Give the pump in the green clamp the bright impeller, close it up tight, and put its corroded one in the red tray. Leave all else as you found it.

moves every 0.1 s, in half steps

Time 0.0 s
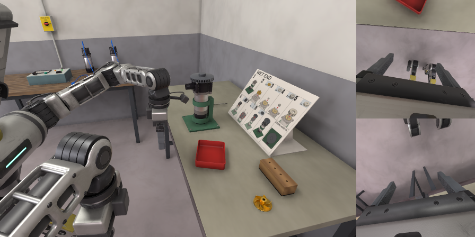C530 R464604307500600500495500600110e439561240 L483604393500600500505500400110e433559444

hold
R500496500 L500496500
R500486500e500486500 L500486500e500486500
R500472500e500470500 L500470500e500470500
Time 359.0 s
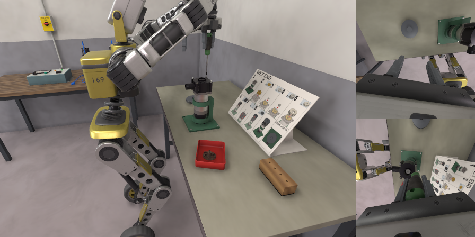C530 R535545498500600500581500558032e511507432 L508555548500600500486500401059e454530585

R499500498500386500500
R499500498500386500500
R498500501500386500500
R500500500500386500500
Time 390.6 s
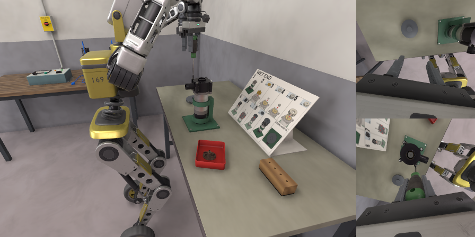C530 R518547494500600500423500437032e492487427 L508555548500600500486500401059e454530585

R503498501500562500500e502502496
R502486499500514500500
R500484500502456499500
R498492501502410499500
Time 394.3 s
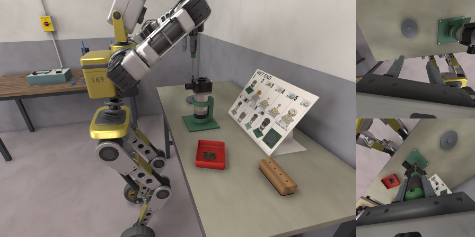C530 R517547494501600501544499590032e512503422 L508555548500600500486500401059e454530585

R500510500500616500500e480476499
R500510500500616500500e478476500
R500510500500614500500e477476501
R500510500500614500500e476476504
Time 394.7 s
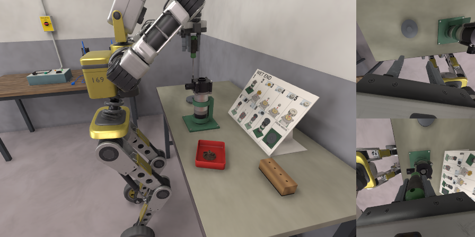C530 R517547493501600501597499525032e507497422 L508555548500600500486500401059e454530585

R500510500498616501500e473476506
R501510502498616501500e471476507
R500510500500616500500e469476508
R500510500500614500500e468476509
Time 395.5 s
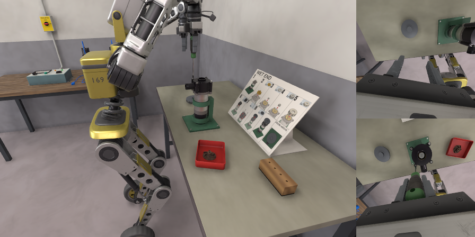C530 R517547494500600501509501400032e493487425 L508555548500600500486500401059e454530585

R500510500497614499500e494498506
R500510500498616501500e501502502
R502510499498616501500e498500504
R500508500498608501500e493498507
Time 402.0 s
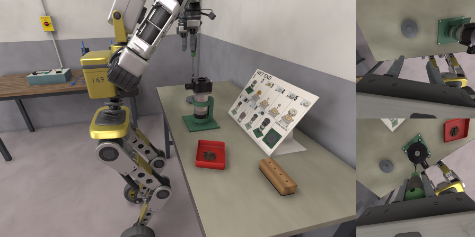C530 R517545494500600500493500400032e501492423 L508555548500600500486500401059e454530585

R500500500500386500500
R500498500500388500500e521518496
R500500500500388500500
R500500500500386500500e521522499
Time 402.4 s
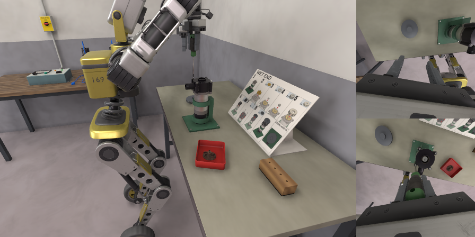C530 R517545494500600500571500430032e506496423 L508555548500600500486500401059e454530585

R500500500500386500500
R500500500500386500500
R500500500500386500500
R500500500500386500500e518522502
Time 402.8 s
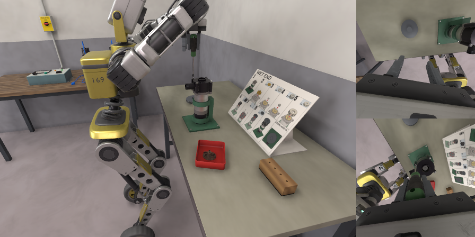C530 R517545494500600501600500509032e511502423 L508555548500600500486500401059e454530585

R500500500498388501500
R500500500498388501500
R500500500500386500500
R500500500500386500500
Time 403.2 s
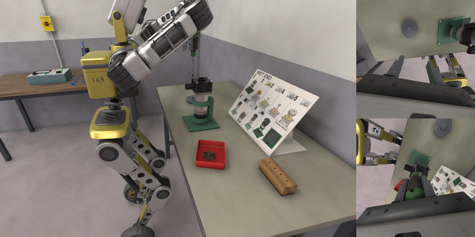C530 R517545494500600500558500581032e515507424 L508555548500600500486500401059e454530585

R500500500500386500500e507508503
R501500502500386500500e498498501
R500498500500386500500e498498501
R500498500499394498500e498498501
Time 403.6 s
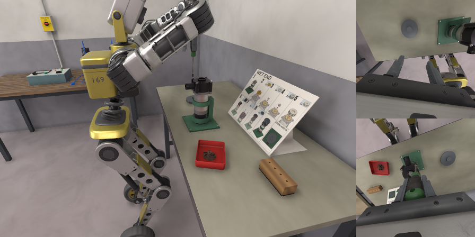C530 R517545494500600500476500597032e515509424 L508555548500600500486500401059e454530585

R500500500500434500500
R498500501500478500500
hold
R500500500500500500500
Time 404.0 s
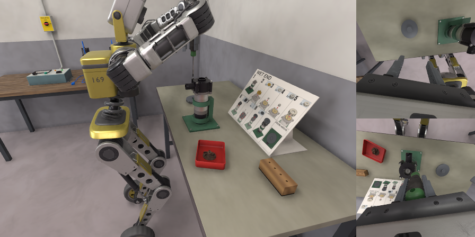C530 R517545494500600500449500586032e516509424 L508555548500600500486500401059e454530585

R500500500
R500502500
R500512500
R502524499500508500500
R502518499500548500500
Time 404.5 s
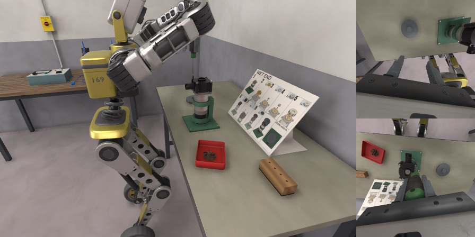C530 R518547494500600501455499589032e516510424 L508555548500600500486500401059e454530585

R500510500500590500500e488480496
R500510500500610500500e484474494
R500510500500614500500e485478495
R502510499500614500500e484478498
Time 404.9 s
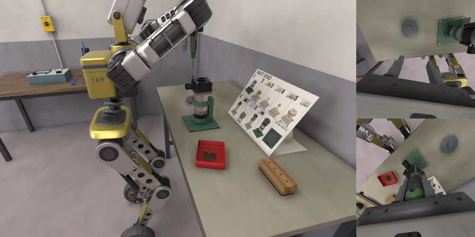C530 R517547494501600501534499594032e513505422 L508555548500600500486500401059e454530585

R502510499498616501500e482478498
R500510500500616500500e480476499
R500510500500614500500e480476499
R500510500500614500500e479476501
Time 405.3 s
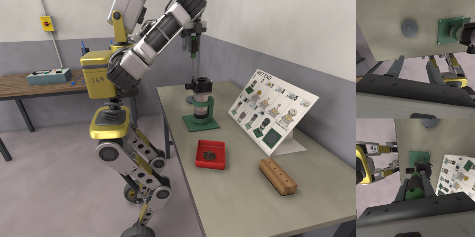C530 R517547493501600501594499535032e509499422 L508555548500600500486500401059e454530585

R500510500500616500500e476476504
R500510500500616500500e473474506
R500510500500614500500e471474507
R498510501498614501500e470476510
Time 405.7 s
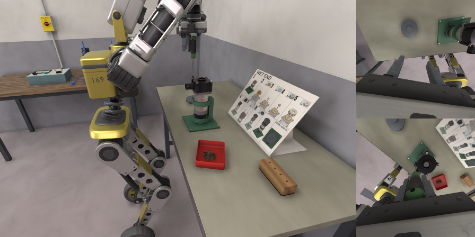C530 R517547493501600501588500452032e503493422 L508555548500600500486500401059e454530585

R499510503498616501500e467476512
R498510501500616500500e465478513
R498510501500614500500e465480513
R501510502500614500500e465480516
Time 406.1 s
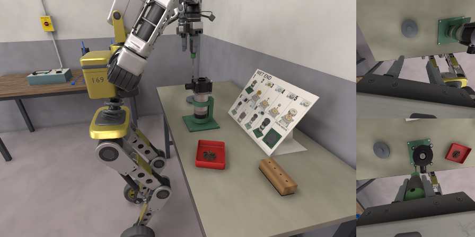C530 R517547494501600501520501402032e495488425 L508555548500600500486500401059e454530585

R501510502500614500500e477488512
R501510502500616500500e488496508
R501510502500616500500e494498506
R501510502500614500500e498500504
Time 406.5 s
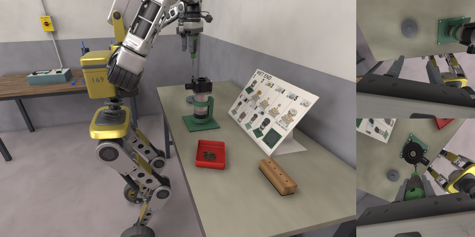C530 R517547494500600500439501421032e492486426 L508555548500600500486500401059e454530585

R501508502500606500500e501500502
R500498500500568500500e498500501
R500488500500518500500
R500486500500456500500
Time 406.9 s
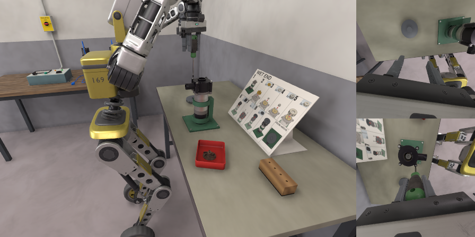C530 R517546494501600500416501446032e491486426 L508555548500600500486500401059e454530585

R500492500500410500500
R502498499500390500500
R500498500500388500500
R500500500500388500500
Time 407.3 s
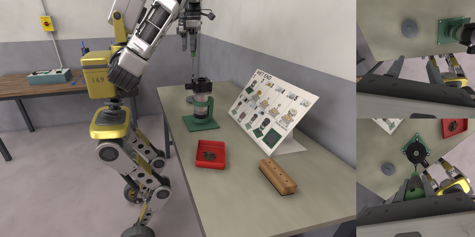C530 R517545494500600500482501402032e499491424 L508555548500600500486500401059e454530585

R500500500500386500500e527520494
R499500498500386500500
R499498498500388500500e521516496
R502500499500388500500
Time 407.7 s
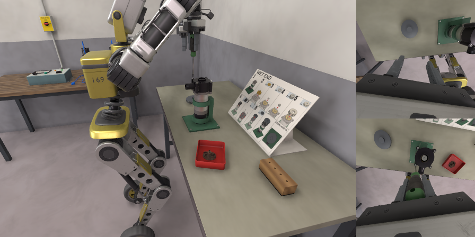C530 R517545493500600500563500422032e505495422 L508555548500600500486500401059e454530585

R500500500500386500500
R500500500500386500500
R500500500500386500500e518522502
R500500500500386500500
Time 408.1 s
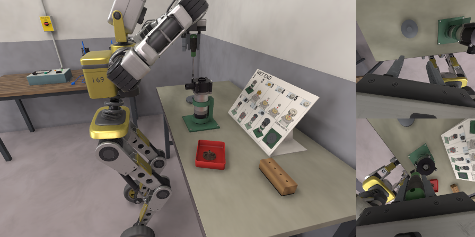C530 R517545494500600501600500498032e510500422 L508555548500600500486500401059e454530585

R500500500499386498500
R503500501499388498500
R501500502498388501500
R500500500498386501500e513520506
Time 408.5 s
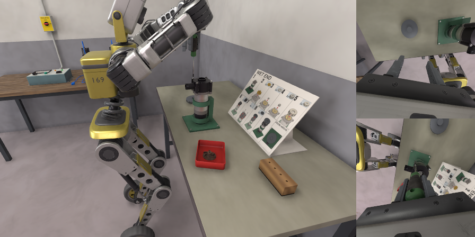C530 R518545494500600500567500574032e514506423 L508555548500600500486500401059e454530585

R500500500500386500500
R500500500500386500500e506508501
R500500500498386501500e501504502
R498498501500386500500e501502502
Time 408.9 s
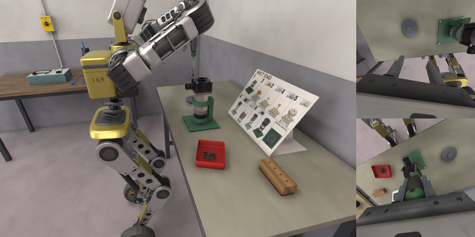C530 R518545494500600500487500599032e516509424 L508555548500600500486500401059e454530585

R499500503500394500500e498500501
R500500500500434500500
hold
hold
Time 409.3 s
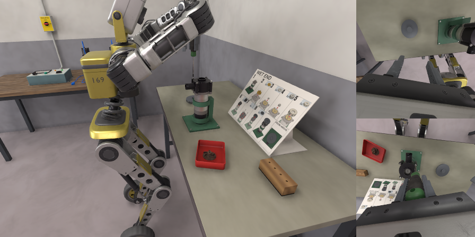C530 R518545494500600500449500586032e516509424 L508555548500600500486500401059e454530585

R500500500500500500500
R500502500
R500512500
R500522500500508500500
R500518500500548500500
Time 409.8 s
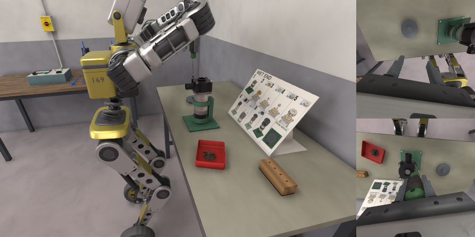C530 R518547494500600501455500589032e516510424 L508555548500600500486500401059e454530585

R500510500500590500500
R500510500500610500500e487476494
R500510500500614500500e483474496
R500510500500614500500e483476496
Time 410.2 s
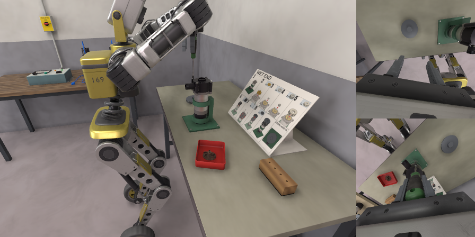C530 R517547494501600501534499594032e513505422 L508555548500600500486500401059e454530585

R502510499501616502500e483478496
R500510500501616502500e482476498
R500510500498614501500e479476501
R498510501498614501500e478476502
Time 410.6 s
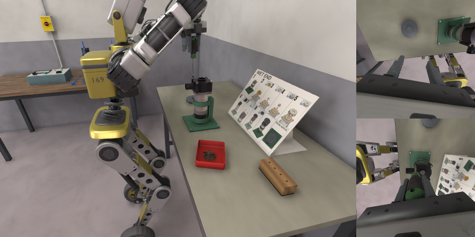C530 R517547494500600501594499535032e509499422 L508555548500600500486500401059e454530585

R500510500500616500500e475476502
R500510500500616500500e473476503
R498510501500614500500e473476506
R498510501498614501500e470474510
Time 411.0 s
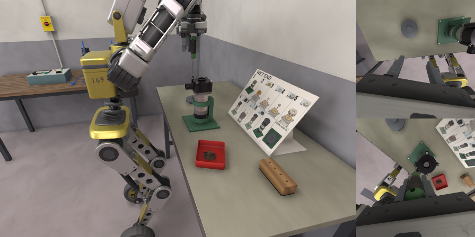C530 R517547493501600501588500452032e503494422 L508555548500600500486500401059e454530585

R499510503500616500500
R498510501500616500500
R499510503500614500500
R501510502500614500500e461480518
